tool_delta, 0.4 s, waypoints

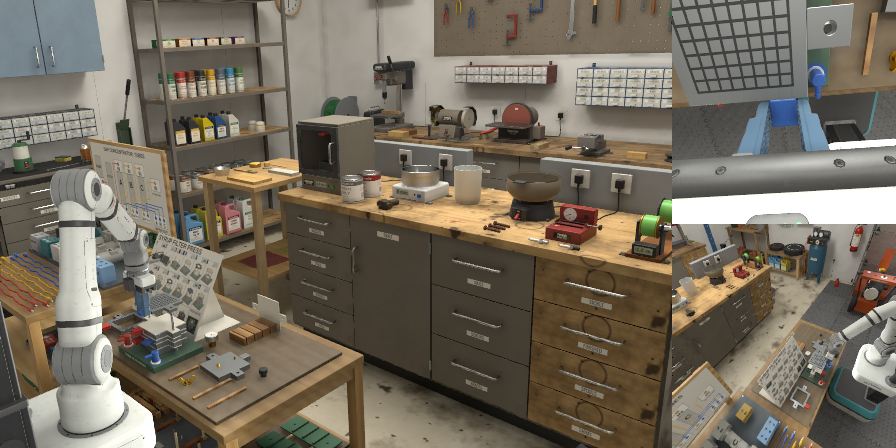R -623 766 1706, -1 100 -1, 72 0 -69, 25. Base. Camera 954, -1 29 96, 100 5 0

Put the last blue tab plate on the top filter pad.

R500501518500502500475 B500500500
